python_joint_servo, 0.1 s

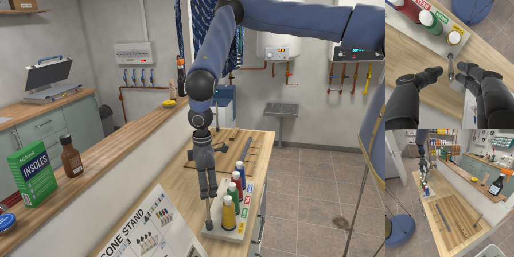R joints 103 10 -117 110 -63 4 67, 634 79 1054, 0 -1 -100, -51 86 -1, 29, tips 0 -27 177, 15 25 178, -15 25 178. Torso joints 890. Base. Camera 376 784 1600, 35 -85 -39, -94 -35 -7
arm.servo_j([1.800, 0.174, -2.039, 1.913, -1.104, 0.072, 1.170])
arm.gripper.move(0.029)
arm.move_thumb(0.000, -0.027, 0.177)
arm.move_index(0.015, 0.025, 0.178)
arm.move_middle(-0.015, 0.025, 0.178)
torso.move(0.890)
base.move(0.000, 0.000, 0.000)

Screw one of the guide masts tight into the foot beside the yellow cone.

arm.servo_j([1.830, 0.155, -2.080, 1.915, -1.054, 0.090, 0.737])
arm.move_index(0.015, 0.025, 0.177)
arm.move_middle(-0.015, 0.024, 0.178)
torso.move(0.891)
